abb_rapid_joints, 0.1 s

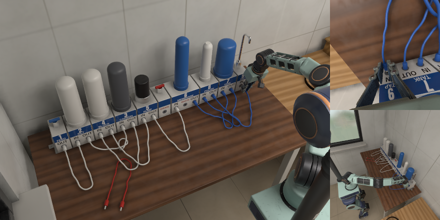R joints 46 72 50 66 -55 47 5, 701 -229 54, 30 0 -95, -1 100 0, 14. Torso joints 406. Base. Camera -321 665 1298, 62 -26 -74, -40 -92 -1
MoveAbsJ [45.8,71.5,50.0,66.2,-55.4,47.3,5.4], vmax, fine, tool0;
g_MoveTo 14.5;
Set_torso [406.0];
Set_base [0.0,0.0,0.0];

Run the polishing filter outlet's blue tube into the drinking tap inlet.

MoveAbsJ [45.3,71.9,50.1,65.0,-55.2,47.7,4.9], vmax, fine, tool0;
g_MoveTo 0.0;
Set_base [0.1,0.1,0.0];
